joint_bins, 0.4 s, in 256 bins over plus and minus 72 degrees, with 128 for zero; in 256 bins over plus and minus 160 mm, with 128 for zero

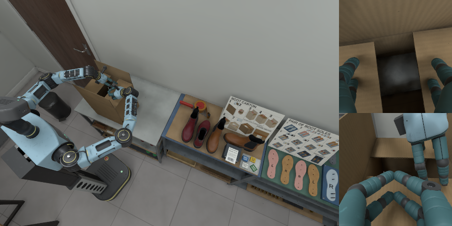R joints 79 29 -81 69 137 -67 14, 532 16 406, -20 84 -50, 97 23 0, 0, tips 19 -8 130, 19 5 130, -19 4 130, -19 -10 130. L joints 73 31 -66 91 54 -89 145, 600 130 371, 42 0 -91, 4 -100 2, 108, tips 18 62 131, 19 -62 131, -19 -69 129, -19 62 131. Torso joints 928. Base. Camera 221 -746 1482, 36 27 -89, 60 -80 0

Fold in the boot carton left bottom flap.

143 146 127 151 131 134 149 0 128 128 128 128 128 128 128 128 128 128 128 128 128 128 128 128 128 128 128 245 128 128 128 128 128 128 128 132 129 128 129 128 127 128 128 128
